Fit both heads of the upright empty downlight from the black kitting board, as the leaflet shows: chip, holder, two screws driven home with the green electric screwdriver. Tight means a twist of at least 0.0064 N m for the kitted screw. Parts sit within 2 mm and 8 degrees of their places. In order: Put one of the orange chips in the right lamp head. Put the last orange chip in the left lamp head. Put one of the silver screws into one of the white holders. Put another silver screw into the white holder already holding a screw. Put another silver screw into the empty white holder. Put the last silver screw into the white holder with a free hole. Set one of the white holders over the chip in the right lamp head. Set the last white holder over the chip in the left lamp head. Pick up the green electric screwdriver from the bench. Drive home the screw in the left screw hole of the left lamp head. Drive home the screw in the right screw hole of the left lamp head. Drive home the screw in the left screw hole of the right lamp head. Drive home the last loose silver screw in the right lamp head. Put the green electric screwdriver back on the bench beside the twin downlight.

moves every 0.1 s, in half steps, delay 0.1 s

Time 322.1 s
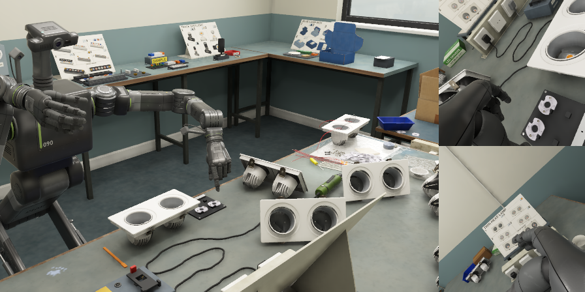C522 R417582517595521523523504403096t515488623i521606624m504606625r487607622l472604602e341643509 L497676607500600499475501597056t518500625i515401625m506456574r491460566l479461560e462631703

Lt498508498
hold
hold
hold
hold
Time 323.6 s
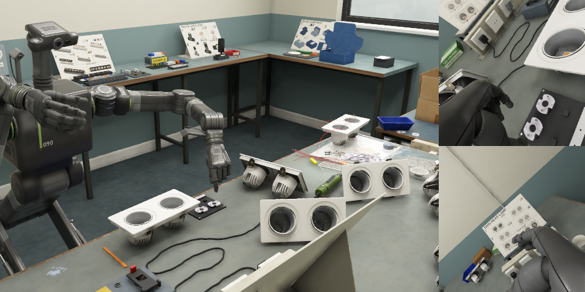C522 R417582517595521523523504403096t515488623i521606624m504606625r487607622l472604602e341643509 L497679607500600499477501597030t515483625i515420626m506456574r491460566l479461560e462631703

L497504499t500497499i500505499m500500498r499500498l500500498
Lt500498500i500504500m500500501r499500500l500501500
L497502499t500498500i500504500m500500501l500501500
Lt500496499i500505499m500500498r500499498l500500498
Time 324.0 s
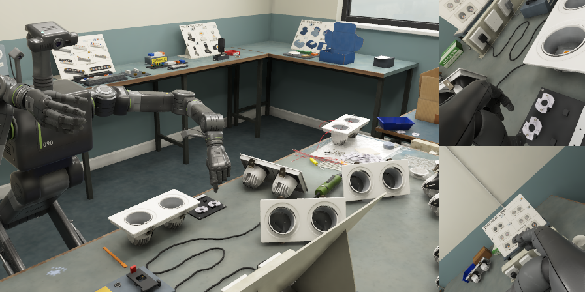C522 R417582517595521523523504403096t515488623i521606624m504606625r487607622l472604602e341643509 L497680607500600499477501597023t516479624i515426625m506456573r490460565l479461559e462632703

L496498501t500499500i500501500m500500501r500500501l500499500
Lt500495499i500505499m500500499r500500499l500499499
Lt499501501i499499501m500500502r500500502l500500502
hold
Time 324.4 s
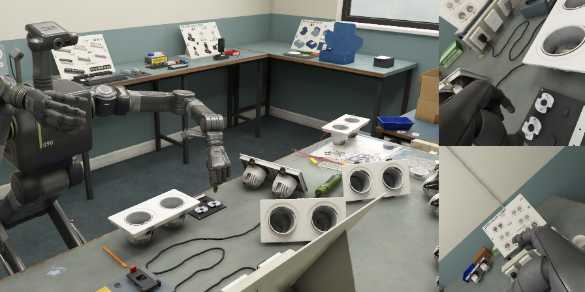C522 R417582517595521523523504403096t515488623i521606624m504606625r487607622l472604602e341643509 L497680607500600499477501597018t516477624i515429625m506457574r490460565l479461559e462632703

L498506501m500500501r500500501
L500522500t500501500
L499540498
L497552499
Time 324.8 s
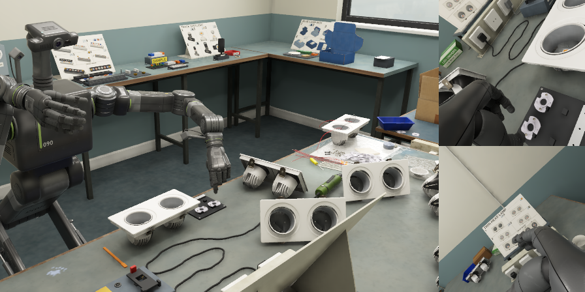C522 R417582517595521523523504403096t515488623i521606624m504606625r487607622l472604602e341643509 L497683607500600499477501597020t515478625i515428626m506457574r490460566l478461560e462633702

L497554499
L497548499
L497538499e501508496
L498526501e503500495
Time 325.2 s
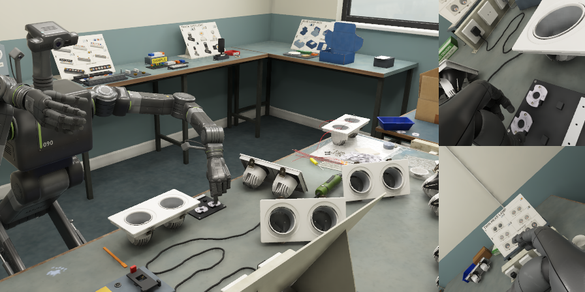C522 R417582517595521523523504403096t515488623i521606624m504606625r487607622l472604602e341643509 L497692607500600499477501597021t515478625i515428626m506457574r490460566l478461560e462636702

L498512501e501500497
L498502501
hold
hold
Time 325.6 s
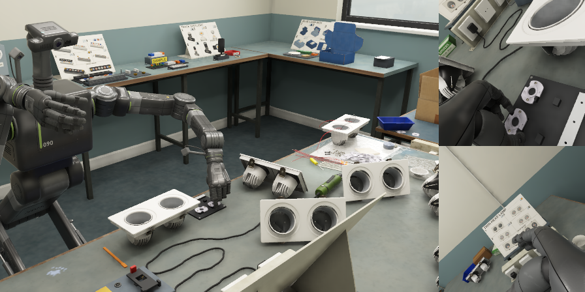C522 R417582517595521523523504403096t515488623i521606624m504606625r487607622l472604602e341643509 L497696607500600499477501597021t515478625i515428626m506457574r490460566l478461560e462636701

Lt500499500i500505500
Li500507500
Li500507500
Li501507500
Lt500496499i501505499
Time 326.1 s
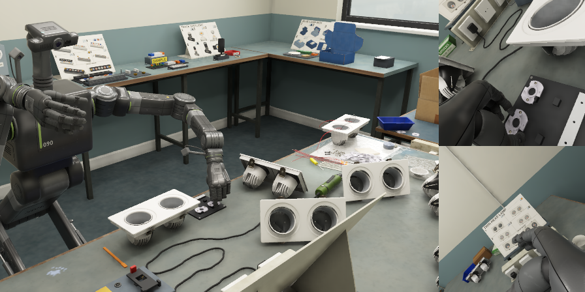C522 R417582517595521523523504403096t515488623i521606624m504606625r487607622l472604602e341643509 L497696607500600499477501597018t515478625i515434626m506457574r490460566l478461560e462636701

Lt500494499i501506498m500500498r500500498l501500498
L498498501m500500497r500500497
Lm500500497r500500497l501500497
Lm500500497r500500497
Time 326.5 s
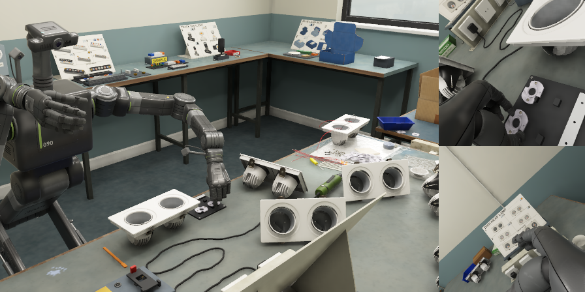C522 R417582517595521523523504403096t515488623i521606624m504606625r487607622l472604602e341643509 L497696607500600499477501597017t515477624i515435626m506457572r490460564l479461558e462636701

L498494501m500500497l500499498
L498488501
L498468501r500499498l500499499
L498446501
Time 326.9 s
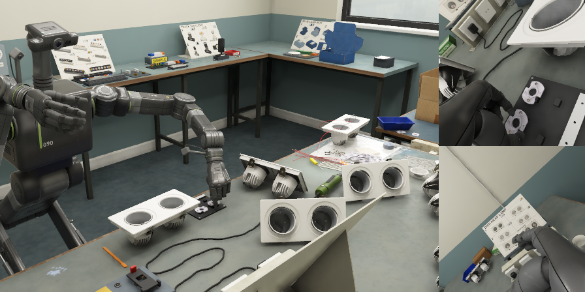C522 R417582517595521523523504403096t515488623i521606624m504606625r487607622l472604602e341643509 L497694607500600499477501597016t515477624i515435625m507456569r490460562l479460556e462635702

L497418499
L495402497
L486402488
L471416476
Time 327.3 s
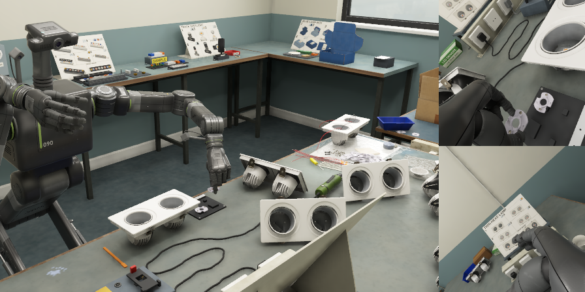C522 R417582517595521523523504403096t515488623i521606624m504606625r487607622l472604602e341643509 L497680607500600499477501597016t515477624i515435625m507456569r490459561l479460555e462632702

L449438453
L431458436e518494459
L419474425500498500500e521494447
L416478420
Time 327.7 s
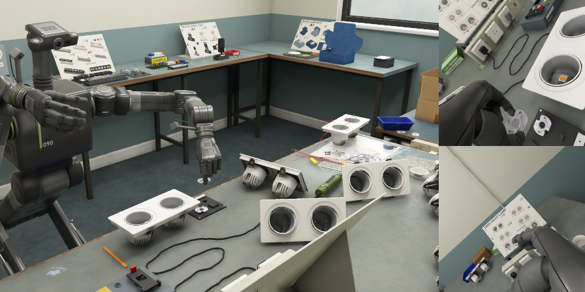C522 R417582517595521523523504403096t515488623i521606624m504606625r487607622l472604602e341643509 L487669597500600499477501597016t515477624i515435625m507456569r490459561l479460555e464630698

L414480420
L414480422
L414480422500498500500
L416480422
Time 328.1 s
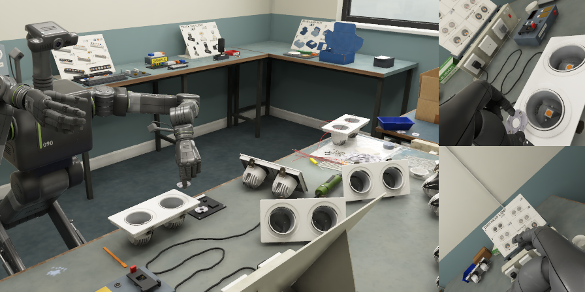C522 R417582517595521523523504403096t515488623i521606624m504606625r487607622l472604602e341643509 L471665582500600499476501597016t515477624i515435625m507456569r490459561l479460555e468630685

L416480420
L416480422e505492402
L414478422e499486398
L418480425500498500500
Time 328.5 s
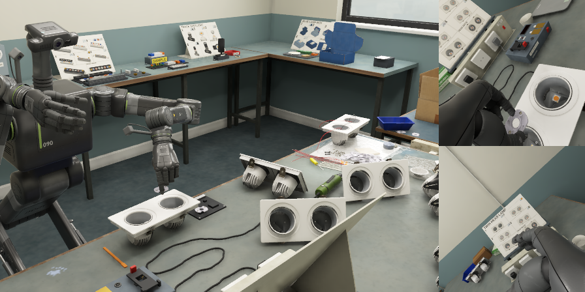C522 R417582517595521523522504403096t515488623i521606624m504606625r487607622l472604602e341643509 L454662566500600499475501597016t515477624i515435625m507456569r490459561l479460555e470630667

L426488433
L441496445
L462502466t501495499i500504499m500500499
L480504483
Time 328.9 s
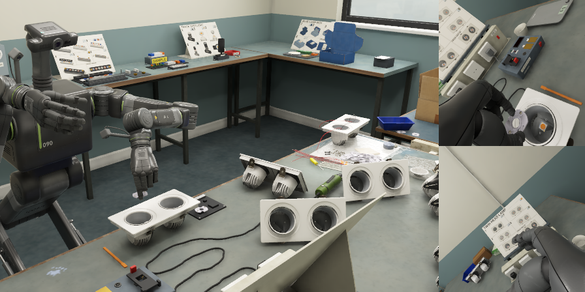C522 R417582517595521523522504403096t515488623i521606624m504606625r487607622l472604602e341643509 L441660554500600500474500597016t515477624i515435625m507456569r490459561l479460555e468629649

L493504498
hold
hold
L501498502
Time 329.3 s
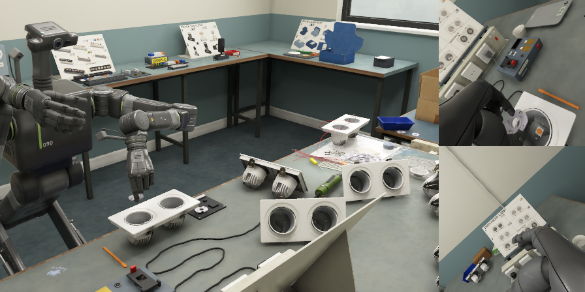C522 R417582517595521523523504403096t515488623i521606624m504606625r487607622l472604602e341643509 L439661552500600500474500597016t515477624i515435625m507456568r490459561l479460555e467629646

hold
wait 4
L501514502
L501532502
L503550501
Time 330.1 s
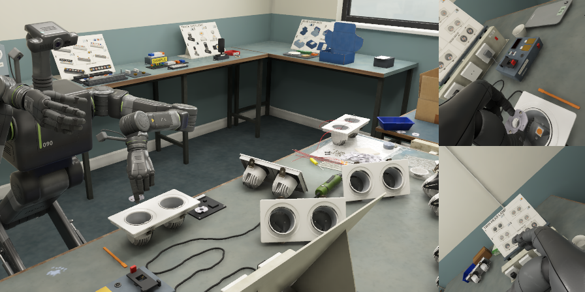C522 R417582517595521523523504403096t515488623i521606624m504606625r487607622l472604602e341643509 L440663552500600500474500597016t515477624i515435625m507456568r490459561l479460555e467630646

L502556499
L502560499e498526507
L500556500
L501544502
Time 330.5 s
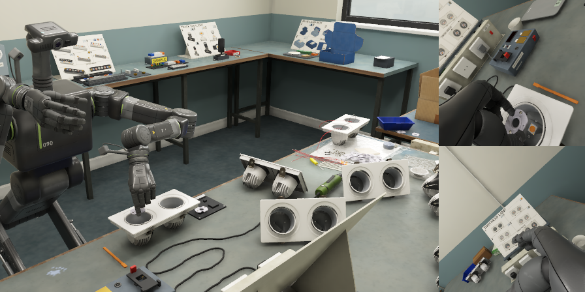C522 R417582517595521523523504403096t515488623i521606624m504606625r487607622l472604602e341643509 L440676552500600500474500597016t515477624i515435625m507456568r490459561l479460555e467636647

L501532502
L501524502
L499518503
L499508503
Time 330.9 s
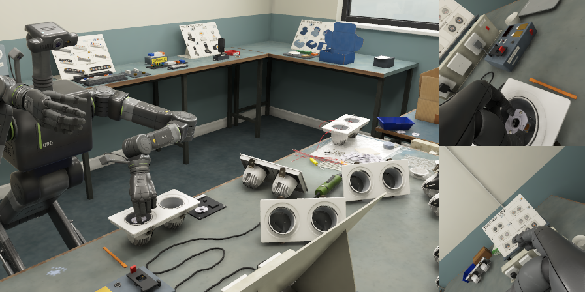C522 R417582517595521523523504403096t515488623i521606624m504606625r487607622l472604602e341643509 L440681552500600500474500597016t515477624i515435625m507456568r490459561l479460555e466639648

L498502501
hold
hold
hold
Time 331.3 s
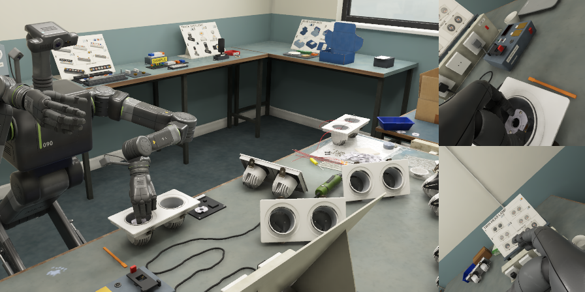C522 R417582517595521523523504403096t515488623i521606624m504606625r487607622l472604602e341643509 L440682552500600500474500597016t515477624i515435625m507456568r490459561l479460555e466640648

hold
hold
L497498503
hold
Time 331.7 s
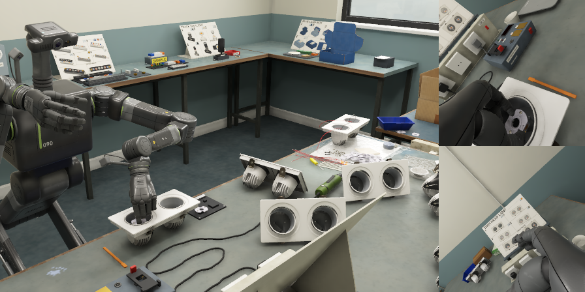C522 R417582517595521523523504403096t515488623i521606624m504606625r487607622l472604602e341643509 L440682552500600500474500597016t515477624i515435625m507456568r490459561l479460555e466640648

L499498503
hold
hold
hold
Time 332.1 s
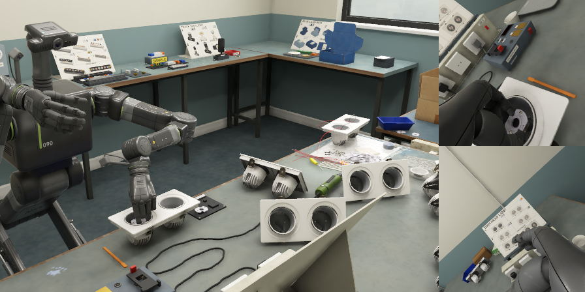C522 R417582517595521523523504403096t515488623i521606624m504606625r487607622l472604602e341643509 L440682552500600500474500597016t515477624i515435625m507456568r490459561l479460555e466640648

hold
hold
Lt500498500i500502500
Lt499500500i500501500
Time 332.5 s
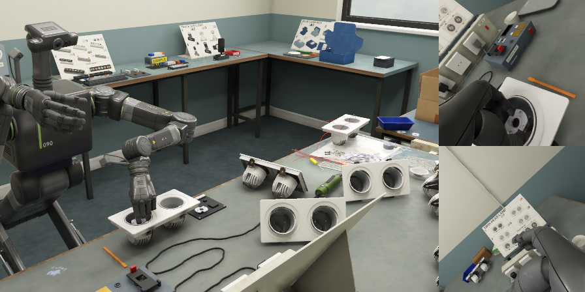C522 R417582517595521523523504403096t515488623i521606624m504606625r487607622l472604602e341643509 L440682552500600500474500597016t515477624i515435626m507456568r490459561l479460555e466640648

Lt500501500i500499500
Lt500502500i500498500
hold
hold
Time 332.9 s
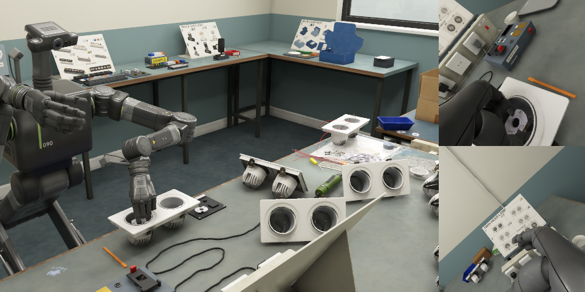C522 R417582517595521523523504403096t515488623i521606624m504606625r487607622l472604602e341643509 L440682552500600500474500597018t515478624i515433626m507456568r490459561l479460555e466640648

hold
hold
L499496503t501502500
L499494503
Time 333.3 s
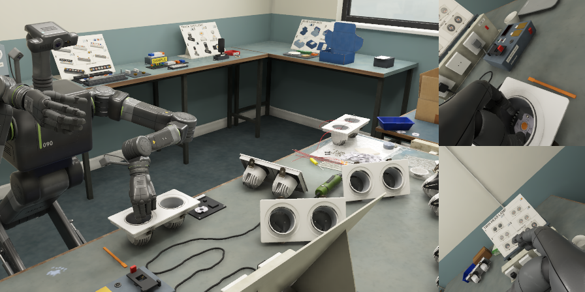C522 R417582517595521523523504403096t515488623i521606624m504606625r487607622l472604602e341643509 L440682552500600500474500597019t515478624i515432626m507456568r490459561l479460555e466640648

L499486503
L499478503
L499464503i500499500m500500501r500500501
L501452502t499498500i500498500m500500502r500500502l500500502
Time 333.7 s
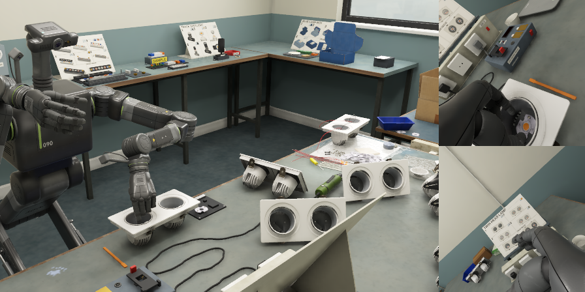C522 R417582517595521523523504403096t515488623i521606624m504606625r487607622l472604602e341643509 L440679552500600500474500597020t516480624i515432626m507456568r490459561l479460555e466639648

L500436500t499497500m500499503r500501504l500501503
L498426501m500499503r500501503
L498428501m500500502r500500502l501501502
L499444503t500499500m499500502r500500502e503466495
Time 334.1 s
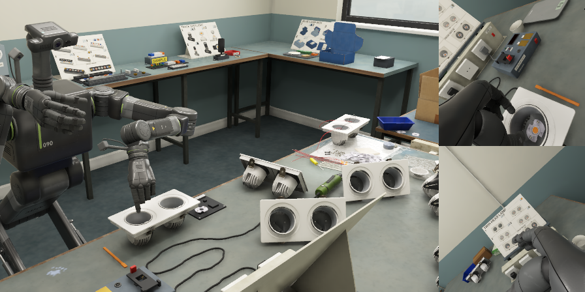C522 R417582517595521523523504403096t515488623i521606624m504606625r487607622l472604602e341643509 L440667552500600499474501597019t515477624i515430626m507456571r490460564l478461558e467634647

L499466503m499500502l500500501
L501482502l500500501
L501494502m500500502
hold
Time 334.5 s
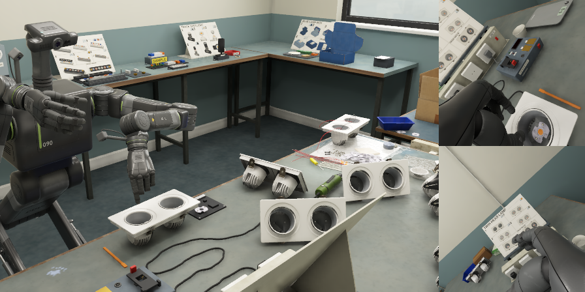C522 R417582517595521523523504403096t515488623i521606624m504606625r487607622l472604602e341643509 L440661552500600500474500597018t515477624i515430626m506456573r490460566l479461559e467629646

hold
L507500510t500501500i500499499
L520502523
L539506542
L554510558i500499500
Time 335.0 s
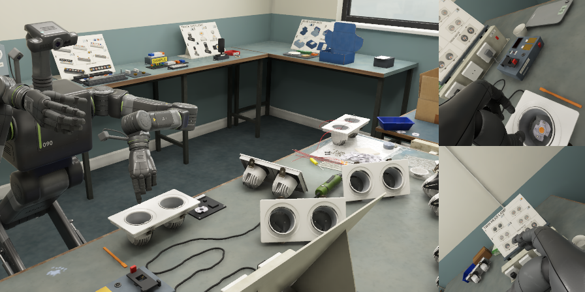C522 R417582517595521523523504403096t515488623i521606624m504606625r487607622l472604602e341643509 L442662553500600500474500597019t515477624i515430625m506456574r490460566l479461560e468629648

L569512571
L574514575
L577514578e502502600
L577516578e497498595
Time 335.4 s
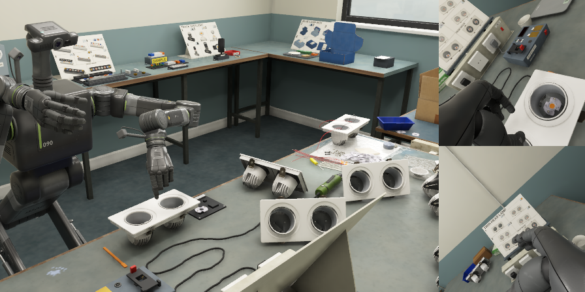C522 R417582517595521523523504403096t515488623i521606624m504606625r487607622l472604602e341643509 L454664566500600499474501597020t515477624i515429625m506456574r490460566l479461560e470631664

L577514578e493496590
L577514578
L577514578
L574514575
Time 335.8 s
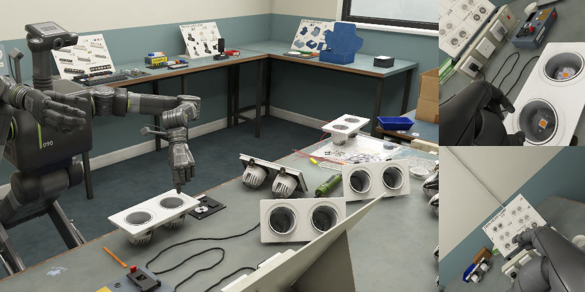C522 R417582517595521523523504403096t515488623i521606624m504606625r487607622l472604602e341643509 L469667581500600499474501597020t515477624i515429625m506456574r490460566l479461560e469631682

L566520569
L554528556
L537538538
L519544521
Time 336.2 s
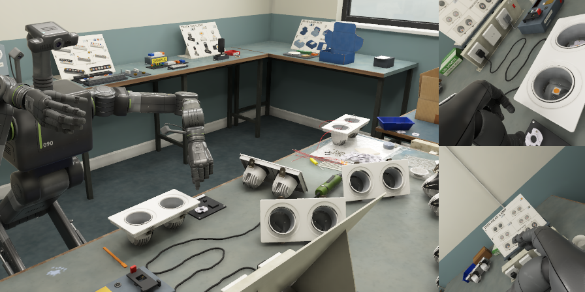C522 R417581517595521523523504403096t515488623i521606624m504606625r487607622l472604602e342643509 L483672594500600499474501597020t515477624i515429625m506456574r490460566l479461560e465631695

L507540508
L501526502
L497510499
hold
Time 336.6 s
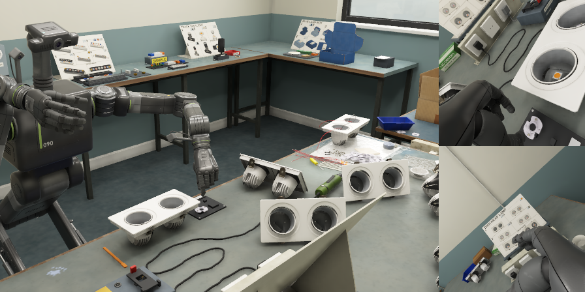C522 R417582517595521523523504403096t515488623i521606624m504606625r487607622l472604602e342643509 L486679597500600499474501597020t515477624i515429625m506456574r490460566l479461560e464633697

hold
hold
hold
L498498501
L497498499
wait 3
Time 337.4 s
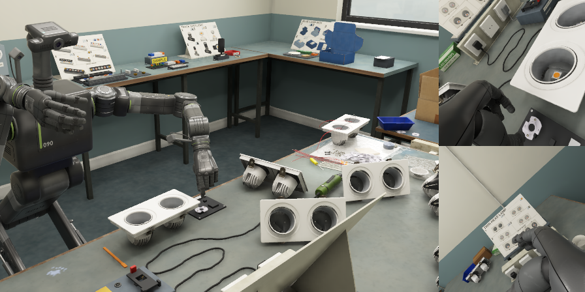C522 R417582517595521523523504403096t515488623i521606624m504606625r487607622l472604602e342643509 L486680597500600499474501597020t515477624i515429625m506456574r490460566l479461560e464633697

L496514501
L496530499
L496550499e499512496
L499554498e499512496
L500554500
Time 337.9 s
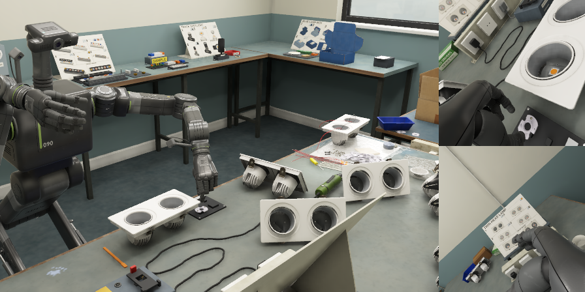C522 R417582517595521523523504403096t515488623i521606624m504606625r487607622l472604602e342643509 L486685597500600499474501597020t515477624i515429625m506456574r490460566l479461560e464635697

L498546501
L497532499
L497520499
hold
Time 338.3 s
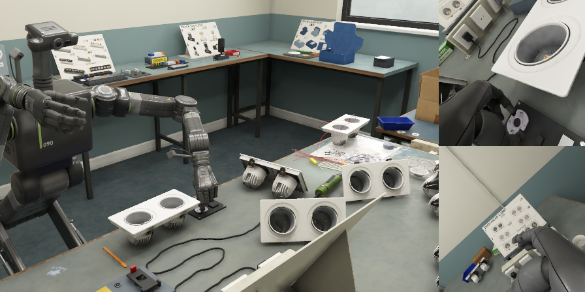C522 R417582517595521523523504403096t515488623i521606624m504606625r487607622l472604602e341643509 L486695597500600500474500597020t515477624i515429625m506456574r490460566l479461560e464637696

L498500501
hold
hold
Lt500495500i500504500
hold
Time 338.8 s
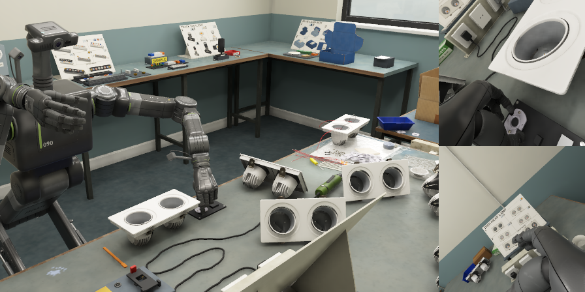C522 R417582517595521523523504403096t515488623i521606624m504606625r487607622l472604602e341643509 L486696596500600499474501597019t515477624i515429625m506456574r490460566l479461560e464638696

Lt499500500
Lt500501500i500504500
Lt500496499i500502500
Lt500493499i500502500m500500497r500499498l500500498
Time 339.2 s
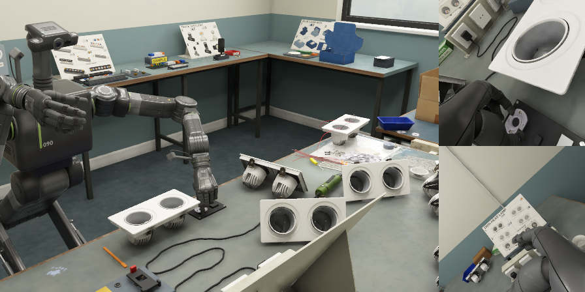C522 R417582517595521523523504403096t515488623i521606624m504606625r487607622l472604602e341643509 L486696596500600499474501597018t515477625i515432625m506456574r490460566l479461560e464638696

Li500502499r500500497
Li500503499m500500497r500500497l501500497
L498496501m500500497r500500497
L498492501m500500497l500499498
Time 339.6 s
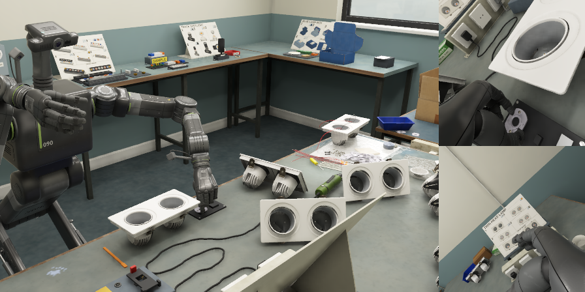C522 R417582517595521523523504403096t515488623i521606624m504606625r487607622l472604602e341643509 L486696597500600499474501597016t515475624i515432625m506456571r490460563l479461557e464638696

L498478501r500499498
L498460501l500499499
L498436501
L498412501
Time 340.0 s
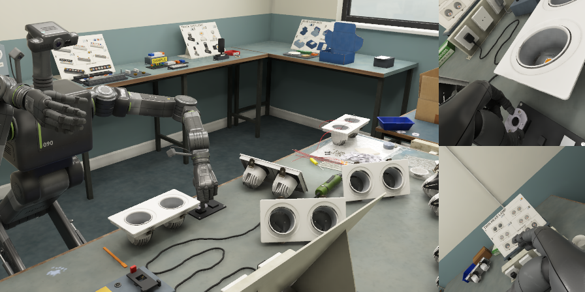C522 R417582517595521523523504403096t515488623i521606624m504606625r487607622l472604602e341643509 L486692597500600499474501597015t515474624i515432625m506456569r490459561l479460555e464637696

L492400494
L483402485
L463416470e513474475
L446432454
